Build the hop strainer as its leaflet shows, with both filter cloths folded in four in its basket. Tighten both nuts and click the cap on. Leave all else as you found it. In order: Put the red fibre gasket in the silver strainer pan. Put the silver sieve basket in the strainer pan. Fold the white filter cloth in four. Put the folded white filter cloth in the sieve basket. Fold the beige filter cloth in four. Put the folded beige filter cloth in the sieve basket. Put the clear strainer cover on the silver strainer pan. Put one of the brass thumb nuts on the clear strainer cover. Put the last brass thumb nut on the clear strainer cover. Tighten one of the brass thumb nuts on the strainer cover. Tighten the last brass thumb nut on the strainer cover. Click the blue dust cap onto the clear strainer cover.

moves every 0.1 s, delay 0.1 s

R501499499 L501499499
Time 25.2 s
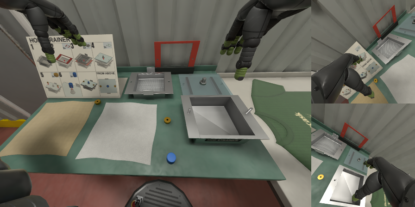C548 R545527310500600500521500598096t515488623i521606624m504606625r487607622l472604602e609507258 L436526332500600500479500402096t515512623i521394624m504394625r487393622l472396602e384537289 E512539

R501497498 L501496498
R501491497e499500505 L501490497e500492498
R500482496501500500500e498497507 L501482496501500500500e501485497
R500475496e496491507 L500475496e502479496
R500472497e495487505 L500471497e504477499
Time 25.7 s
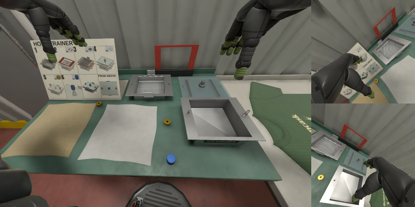C547 R545527311500600501521499598096t515488623i521606624m504606625r487607622l472604602e609510261 L437525333500600500479500402096t515512623i521394624m504394625r487393622l472396602e385538290 E512539

R501471498e494484504 L500469498e505475499
R501473500e495484502 L501473499e504476499
R501478500e497485501 L501478500e503480498
R501478500e497484500 L501477499e503480498
R501478499e497484500 L501477499e502480498
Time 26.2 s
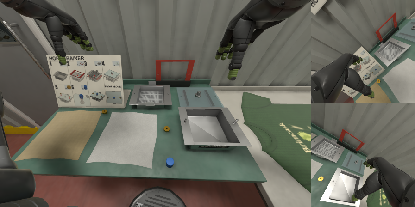C544 R547527318500600501522499598096t515488623i521606624m504606625r487607622l472604602e608516270 L438526340500600500479500402096t515512623i521394624m504394625r487393622l472396602e388540297 E512539

R501480498e498485500 L501479499e502481498
R501478499e497484501 L502478499e502480498
R501477500e497483501 L502477499e502478498
R501476500e496483502 L501475500e502477498
R501477499e496484503 L501476500e502477498
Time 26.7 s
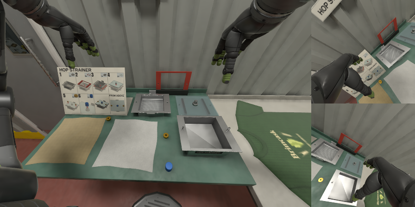C541 R548529323500600501522499598096t515488623i521606624m504606625r487607622l472604602e608521275 L439528345500600500479500402096t515512623i521394624m504394625r487393622l472396602e391542301 E512539

R501478499e496486504 L501478500e501478498
R501482500e497488504 L502482500e499480497
R502488500e497495505 L501488500e499486497
R502495500e497502506 L501494500500500500500
R501499499499500500500
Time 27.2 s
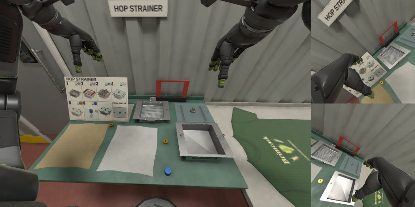C540 R549533327500600501522499598096t515488623i521606624m504606625r487607622l472604602e607526280 L440531350500600500479500402096t515512623i521394624m504394625r487393622l472396602e392543303 E512539

hold
L501498498
hold
hold
B500499504
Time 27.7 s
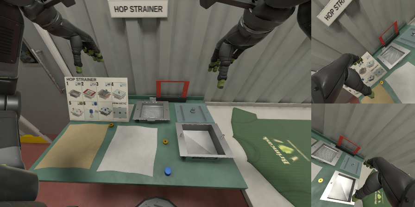C540 R549533327500600500522500598096t515488623i521606624m504606625r487607622l472604602e606527281 L440532350500600500479500402096t515512623i521394624m504394625r487393622l472396602e391543303 E512539

B499498513
B498497527
B498495540
L500498497500500500500 B498493551
B497492560
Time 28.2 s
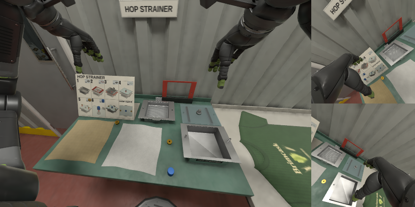C540 R549533327500600500522500598096t515488623i521606624m504606625r487607622l472604602e606527281 L440532349500600500479500402096t515512623i521394624m504394625r487393622l472396602e391543303 E512539

B496491568
B496490575
B496489579
B496489582
B496489581
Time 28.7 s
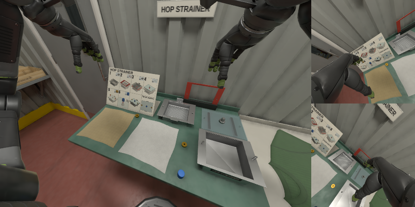C540 R549533327500600500522500598096t515488623i521606624m504606625r487607622l472604602e607527279 L440532350500600500479500402096t515512623i521394624m504394625r487393622l472396602e393543307 E512539

B496489578
B496490574
B497491567
B497492559
B497493549
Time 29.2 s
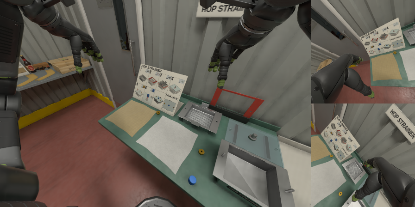C540 R549533327500600500522500598096t515488623i521606624m504606625r487607622l472604602e606527282 L440531350500600500479500402096t515512623i521394624m504394625r487393622l472396602e391543303 E512539

L502499499 B498495538
B499497524
B499498512
hold
hold
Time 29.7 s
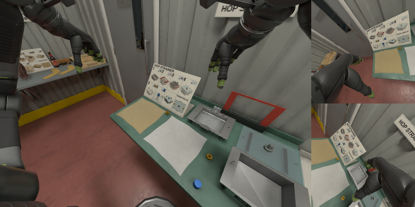C540 R549533327500600500522500598096t515488623i521606624m504606625r487607622l472604602e606527282 L440532350500600500479500402096t515512623i521394624m504394625r487393622l472396602e391543303 E512539

hold
hold
E495500
E476500
E445500
E409500
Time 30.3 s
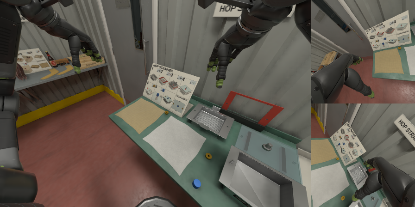C540 R546533328500600500520500598096t515488623i521606624m504606625r487607622l472604602e605527284 L437532348500600500481500402096t515512623i521394624m504394625r487393622l472396602e390543300 E511539

E379500
E361501
E359501
E372501
E399500
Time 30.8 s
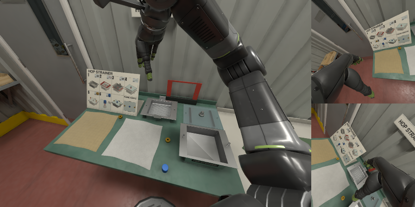C540 R485533337500600500462500593096t515488623i521606624m504606625r487607622l472604602e558527332 L383532293500600500538500408096t515512623i521394624m504394625r487393622l472396602e369543227 E477539

E436500
hold
hold
hold
hold
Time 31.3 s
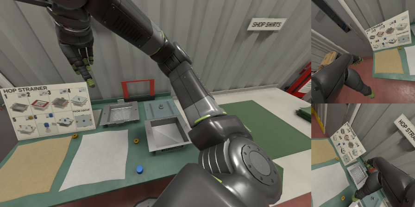C540 R448533324500600500432500574096t515488623i521606624m504606625r487607622l472604602e518527345 L368532248500600500568500427096t515512623i521394624m504394625r487393622l472396602e378543181 E457539

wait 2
R504499503499502504500t500502501i500498501m500498500r500498500l500499501e509499502 L503500502500501500500t500498501i500502501m500502500r500502500l500501501
R506499506498504508500t500507501i500493501m500492500r500492500l500495503e516502505 L504502505500502500500t500493501i500507501m500508500r500508500l500505503e501499497
R510499510498507512500t500511501i500489501m500488500r500488500l500492504 L505504508500503500500t500489501i500511501m500512500r500512500l500508504e501498495
R511499512497508515500t500512500i500487500m500488500r500488500l500492504 L506505509500504500500t500488500i500513500m500512500r500512500l500508504e501497497
R512499513496509517500t500512500i500489500m500488500r500488500l501492504 L506507511500505500500t500488500i500511500m500512500r500512500l501508504e501498496
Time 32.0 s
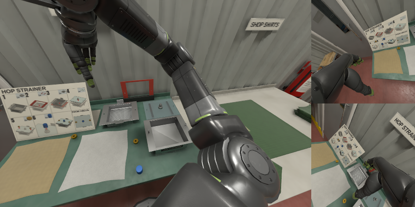C540 R449533326491600499436496577089t515495624i521598626m504599625r488599622l472600605e523528347 L368533249500600500567500426089t515505624i521402626m504401625r488401622l472400605e379543180 E457539

R511500513496510518500t500512500i500488500m500488500r500488500l501493503 L506508512500506500500t500488500i500512500m500512500r500512500l501507503e501498496
R511499513496510518500t500514500i500488500m500488500r500488500l501490502 L507509514500506500500t500495500i500502500m500501500r500507500l501508502
R511500513497510518500t500513500i500488500m500488500r500488500l500488501 L508511515500507500500t500483500i500508500m500503500r500506500l500508501
R511500513497509517500t500511500i500488500m500488500r500488500l500489500 L509511517501508500500t500496500i500503500m500504500l500503500
R511501513496509517500t500509500i500488500m500488500r500488500l499489500 L508511517501508501500t500490500i500506500m500505500l499503500
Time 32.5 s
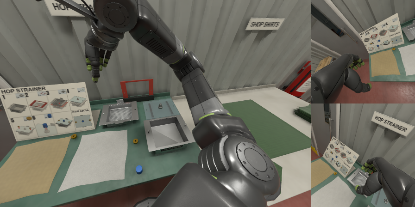C540 R452532332462592497452484586051t515514624i521579625m504580625r488581622l473584609e536537351 L371537255501600499559499420061t515490624i521415625m504412625r488415622l473413609e378543180 E457539

R511501513496509518500t500509500i500495500m500490500r500495500l500489500 L508511517500507500500t501479496i500513499m500510499l500501500
R511500512496510518500t500507500i500494500m500495500r500495500l500495500 L508511516500507500500t500503500i500500499m500502500
R511501512496510518500t500503500i500497500m500497500r500496500l500495500 L508512517500508500500i500497500
R510501512496510517500t500499500i500499500m500499500 L508512517501508500500
R510501512497509517500t500505499i500496499m500497499r500498500 L508512517500508500500
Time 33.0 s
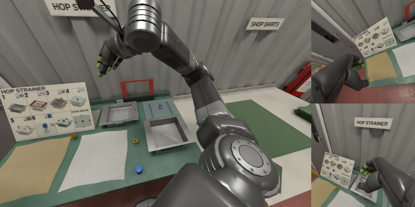C540 R456533338436577499473478594026t515526624i521567626m504568625r488569622l472572609e548546351 L374543263500600500548500412045t515481624i521421625m504420625r488418622l473416609e377546183 E457539

R510501512497509517500t500502500i500499500m500499500 L508511516500507500500
R510501512496510518500t500504499i500497499 L508511516500508500500
R510501512496510518500t500499500i500501500e522512495 L508512516500508500500
R509501511496510518500e520511495 L508512517501508500500
R509502511497509518500 L507512517501507500500
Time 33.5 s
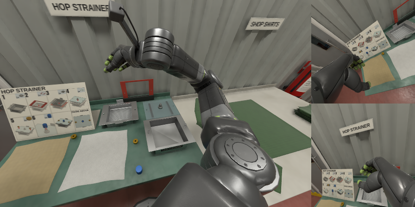C540 R460532345417555507495479598021t515529624i521565625m504566625r488567622l472569609e559553350 L378549272500600500536500407053t515487624i521419625m504419625r488418622l473416609e377549188 E457539

R508501511497509518500 L507511517500507500500
R508502511496510517500 L507512516500508500500
R508502511496510517500 L507512516500508500500
R508502511496510518500 L507512516501508500500
R508502512497510518500 L507511516501507500500
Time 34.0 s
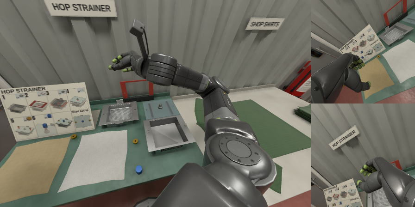C540 R463533351406529519516487598024t515527624i521566625m504566625r488567622l472569609e566559348 L381556280500600500524500403053t515487624i521419625m504419625r488418622l473416609e376552193 E457539

R509503513497510518500 L508512516500507500500
R513510521497509516500 L508512517500507500500
R518517529497507514500e531504485 L507512516500508500500
R524526537498505509500 L507512516500507500500
R526529538 L507512514500507501500
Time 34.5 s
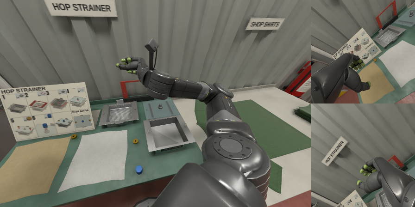C540 R468535359405506532532498595024t515527624i521566625m504566625r488567622l472569609e573565344 L384561288500600500513500401053t515487624i521419625m504419625r488418622l473416609e377555200 E457539

R522524530 L506510510501505501500
R515516520 L503507506501503500500
R509511514 L502505504501502500500
R507510512e511500492 L501504504500502500500
R508511513e510506492 L501505504500502500500
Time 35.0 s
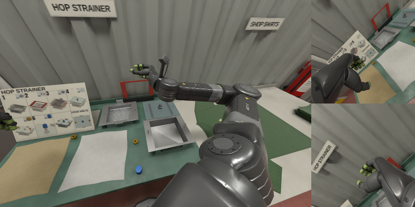C540 R477546374406500534534501594024t515527624i521566625m504566625r488567622l472569609e589559335 L386567294500600500504500400053t515487624i521419625m504419625r488418622l473416609e376558203 E457539

R510511514e508510492 L502505504500502500500
R511511515e507510492 L502506504500502500500
R511512515e507511492 L502506504500502500500
R510512515e507511492 L502505504500502500500
R510513515e506512492 L502506503500502500500
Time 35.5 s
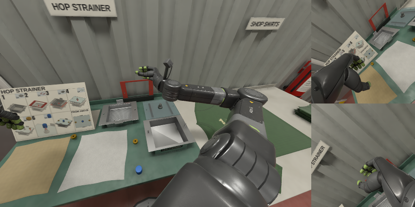C540 R482552382406501534534501594024t515527624i521566625m504566625r488567622l472569609e593563331 L387570296500600500500500400053t515487624i521419625m504419625r488418622l473416609e377559205 E457539

R512514517e504518491 L502507504500502500500
R517521525e505537485 L503512506500502500500
R523528535e501552481 L504516508500503500500
R527532541e496554480 L504518509501503500500
R527533541e492547482 L503519508500503500500
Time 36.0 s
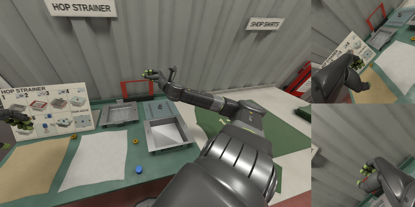C540 R489562394406501534534501594024t515527624i521566625m504566625r488567622l472569609e596576325 L389575300500600500496500400053t515487624i521419625m504419625r488418622l473416609e378562207 E457539

R526532540e489538486 L503519508500503500500
R526533540e490526492 L503520507
R525532540e492513499 L502519506501502500500
R526533540500501500500e493504504 L502517505501502500500
R526531540 L502515505
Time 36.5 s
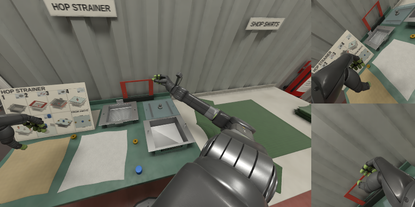C540 R502578414406501534534501594024t515527624i521566625m504566625r488567622l472569609e591592319 L390585304500600500492500400053t515487624i521419625m504419625r488418622l473416609e379566209 E457539

R524532539 L502513505500502500500
R517529535 L502510504
R508526530 L502507504
R499521522 L501505503
R493516515 L501503502
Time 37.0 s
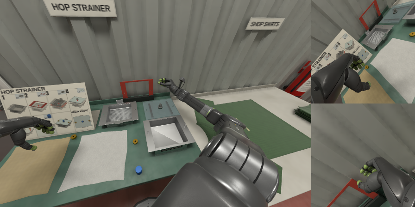C540 R511594433406500534534501594024t515527624i521566625m504566625r488567622l472569609e585593325 L391591307500600500489500401053t515487624i521419625m504419625r488418622l473416609e379570210 E457539

R494508507 L501501500
hold
hold
R500498498
L500499499
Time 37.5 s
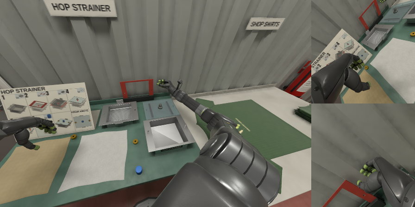C540 R510599437406501534534501594024t515527624i521566625m504566625r488567622l472569609e580595328 L392592308500600500489500401053t515487624i521419625m504419625r488418622l473416609e380570211 E457539

hold
L499499499
R499497498 L499498498
hold
hold
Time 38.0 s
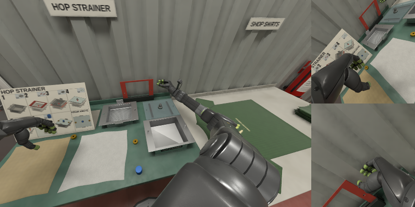C540 R509599437406501535535501594024t515527624i521566625m504566625r488567622l472569609e580595328 L392592308500600500489500401053t515487624i521419625m504419625r488418622l473416609e380570211 E457539

R500498498
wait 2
R491498497
R482498496
R475499495
R475499496
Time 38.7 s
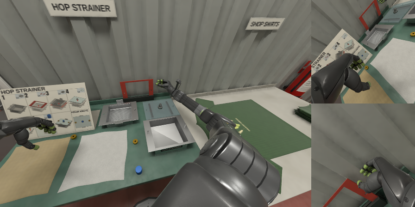C540 R506598437406501535535501594024t515527624i521566625m504566625r488567622l472569609e578596328 L391592308500600500489500401053t515487624i521419625m504419625r488418622l473416609e379570211 E457539

R476499496501499501500
R480499496
R488499496
hold
Rm500501500
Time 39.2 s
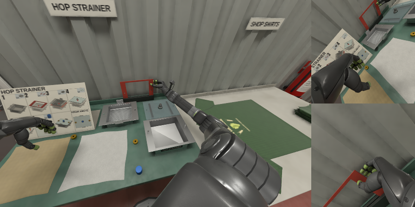C540 R496599435406500534534500594023t515527624i521566625m504566625r488567622l472569609e572600329 L392592308500600500489500401053t515487624i521419625m504419625r488418622l473416609e380570211 E457539

R500498499t500501500i500499500m500497500r500497500l500497500
Rt500503501i500496501m500495500r500495500l500494500
Ri500496500r500495500
Rt500504500i500495500m500495500r500495500l500494500
Rt500505500i500494500m500495500r500495500l500494500 L500499498
Rt500506500m500495500r500495500l500494500
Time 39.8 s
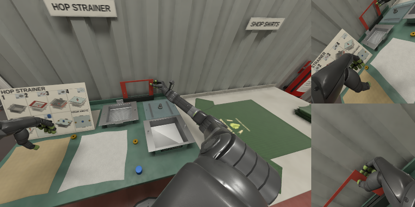C540 R496598435406500534534500594016t515530625i521562625m504561625r488561622l472563609e572600329 L392592308500600500489500401053t515487624i521419625m504419625r488418622l473416609e380570211 E457539

Ri500495500m500495500r500494500l501494500
Rt500505500i500494500m500495500r500494500l501494500
Rt500502500i500494500m500495500r500494500
Rt500503499i500498499m500499499r500498499l500499499
Rt501517494i499493497m500497498r500496498l500498499
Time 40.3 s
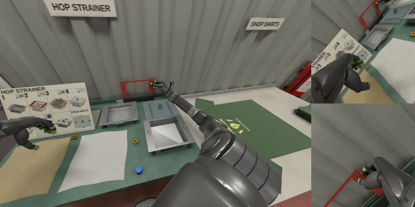C540 R496598435406500534534500594004t515535625i521554626m504553626r487554623l472554610e572600329 L392592307500600500489500401053t515487624i521419625m504419625r488418622l473416609e380570211 E457539

Rt503531486i499488493m500495496r501495498
Rt505538480i499483491m501491495r501494498l501498500
Rt505535481r501493497
Rt505534482i499482492m501490495r501492496l501497499
Ri502482492
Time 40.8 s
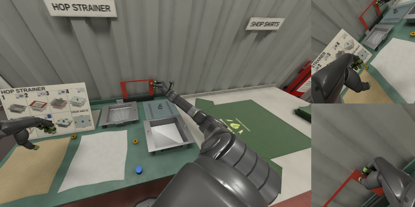C540 R496598435406500533533500594000t515539623i518553624m505553625r487554623l472554609e572600329 L392592307500600500489500401053t515487624i521419625m504419625r488418622l473416609e380570211 E457539

hold
hold
R500498498499501500500
hold
hold
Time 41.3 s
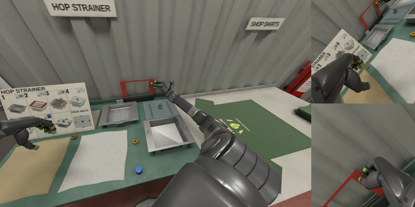C540 R496598435406500533533500594000t515539624i519553625m505553625r487554622l472553609e572600329 L392592307500600500489500401053t515487624i521419625m504419625r488418622l473416609e380570211 E457539

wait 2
Re497505498
Re496506498
Re495507497
R500495499e494508497
R500485499t504533483r502492496e494509497
R500473499e494508498
R499459498e494504500
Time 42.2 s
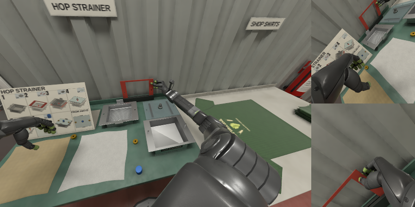C540 R496598435406501535535500594000t515539624i519552625m505552625r487554622l472554609e572600328 L392592307500600500489500401053t515487624i521419625m504419625r488418622l473416609e380570211 E457539

R501454497499498501500
R502469493494496500500
R504478488489492500500
R504486484486490500500
R506490483484488500500t503533483i500480490m500492496r500499500e529457506
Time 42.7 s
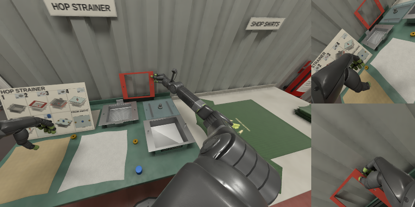C540 R496583433404503528528506596000t516540623i519553625m505551624r488549620l473551608e576594330 L392592307500600500489500401053t515487624i521419625m504419625r488418622l473416609e380570211 E457539

R506492483483488499500e519470503
R505491482483487499500e512480501
R506492480484487499500i498482492r500497499
R509494477483488500500i498484492
R515498473482490500500
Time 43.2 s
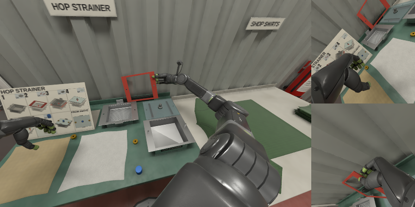C540 R499579423400509504507535593000t515539624i521551624m504551624r487551621l473551608e586580332 L392592307500600500489500401053t515487624i521419625m504419625r488418622l473416609e380570211 E457539

R519502468481492499500t504535482r501495497
R524505464480494499500t505534482i502482491m501493497r501497499e522493483
R527507462480496499500i502480490r500499500e519507479
R529509461479497498500e516517476
R529509461480497498500t503534482i499483492e514516477
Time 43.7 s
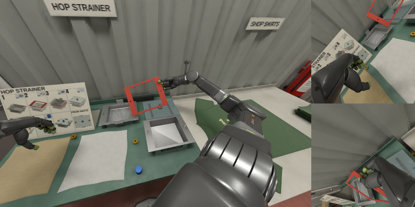C540 R510582407401509491499564577000t516539624i521552625m505551624r488549621l473551608e596575325 L391592307500600500489500401053t515487624i521419625m504419625r488418622l473416609e379570211 E457539

R529509461479497498500i498485493r501496498
R529510461479497499500
R529509461479496499500i500482491
R529510461480496499500i502480491r500498499
R529510461479497498500
